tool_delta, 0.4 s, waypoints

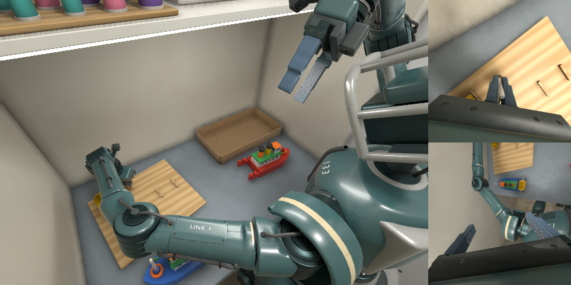R 140 167 311, -42 84 -34, 53 54 66, 110. L -326 657 475, 3 96 29, 99 1 -14, 7. Base. Camera 710, 1 68 73, 100 -2 0

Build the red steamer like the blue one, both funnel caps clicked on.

R500500500 L509502475500500501497
